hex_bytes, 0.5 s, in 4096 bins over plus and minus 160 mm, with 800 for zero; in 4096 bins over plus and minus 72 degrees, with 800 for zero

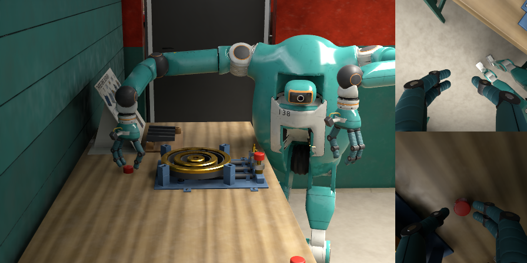R -238 595 1657, 0 100 0, -87 0 49, 43, tips 0 -31 146, 12 29 146, -12 30 147. L 426 491 1422, 0 100 0, -49 0 87, 38, tips 0 28 145, 12 -27 147, -12 -27 146. Base. Camera 628, 0 28 96, 100 0 0

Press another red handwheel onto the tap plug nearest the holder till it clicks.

7FE7FF877800800800CB880086980180079C80080079B800800800800800800800B23800800800800800800800800800800800800
